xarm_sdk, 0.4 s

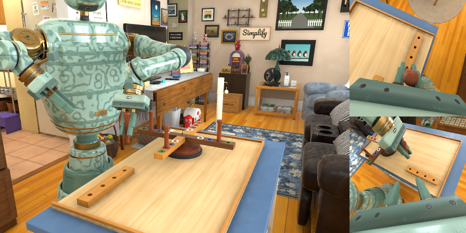R 397 -242 1032, 34 58 -74, 87 -50 0, 42. L 493 -110 947, 24 -42 -88, -87 -49 0, 15. Base. Camera 1180 -584 1230, -68 68 -27, 71 71 1
right.set_servo_cartesian([396.7, -241.6, 1032.4, 179.8, -42.3, 60.1])
right.set_gripper_position(325)
left.set_servo_cartesian([492.6, -109.8, 947.0, -180.0, -28.9, -60.6])
left.set_gripper_position(116)
base.move(0.0, 0.0, 0.0)

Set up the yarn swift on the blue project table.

right.set_servo_cartesian([396.7, -241.4, 1032.4, 179.8, -42.2, 60.0])
left.set_servo_cartesian([478.8, -11.6, 959.1, -180.4, -28.5, -53.0])
left.set_gripper_position(0)
base.move(-0.1, -0.1, 0.0)
